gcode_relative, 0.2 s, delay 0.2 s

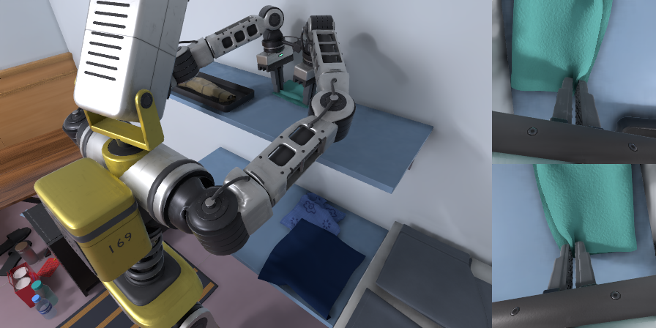R 574 -74 462, 9 9 -99, 99 -15 8, 6. L 588 47 462, 6 -14 -99, -99 14 -8, 6. Base. Camera -159 -472 873, 58 52 -63, 65 -76 -3

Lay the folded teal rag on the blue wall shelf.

T1 G91 G1 X-3.3 Y0.9 Z-0.3 A-0.1 B0.9 C0.0 S20.3
T2 G91 G1 X-3.2 Y0.5 Z-0.3 A0.0 B1.5 C0.0 S20.1
